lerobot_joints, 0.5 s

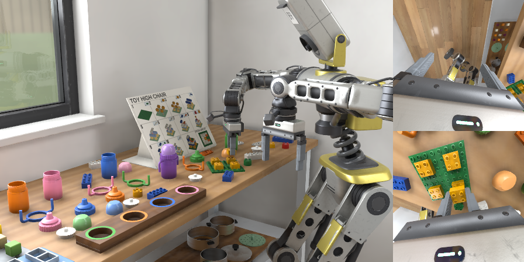R joints 82 64 -95 130 -101 83 67, 326 -228 58, 0 -1 -100, -1 -100 1, 31. L joints 124 77 -114 132 -79 92 -97, 311 290 173, 0 0 -100, 50 -87 0, 110. Torso joints 375. Base. Camera 744 1436 545, -16 -96 -23, -99 17 0
{"right_j1.pos": 82.1, "right_j2.pos": 64.1, "right_j3.pos": -95.2, "right_j4.pos": 130.1, "right_j5.pos": -100.7, "right_j6.pos": 83.2, "right_j7.pos": 67.3, "right_grip.pos": 28, "left_j1.pos": 124.0, "left_j2.pos": 77.4, "left_j3.pos": -114.5, "left_j4.pos": 132.1, "left_j5.pos": -78.9, "left_j6.pos": 92.0, "left_j7.pos": -96.6, "left_grip.pos": 100, "t1.pos": 375.2, "forward.pos": 0.0, "left.pos": 0.0, "turn_left.pos": 0.0}

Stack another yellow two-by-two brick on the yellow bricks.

{"right_j1.pos": 80.5, "right_j2.pos": 64.3, "right_j3.pos": -96.1, "right_j4.pos": 129.7, "right_j5.pos": -102.8, "right_j6.pos": 81.6, "right_j7.pos": 67.1, "right_grip.pos": 0, "left_j1.pos": 124.0, "left_j2.pos": 77.4, "left_j3.pos": -114.5, "left_j4.pos": 132.1, "left_j5.pos": -78.9, "left_j6.pos": 91.9, "left_j7.pos": -96.7, "left_grip.pos": 100, "t1.pos": 375.3, "forward.pos": 0.1, "left.pos": -0.1, "turn_left.pos": 0.0}
